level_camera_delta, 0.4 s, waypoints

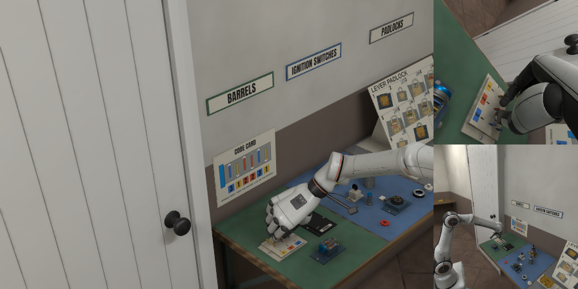R 108 1106 1354, -29 88 37, -82 -3 -57, 0, tips 21 51 177, 23 82 178, 9 62 105, -14 57 94, -30 55 85. Base. Camera 1144, -4 49 87, 100 8 0

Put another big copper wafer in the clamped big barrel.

R500504500500501500500t500501500i500499500m500500500r500500500l501500499 B500500500
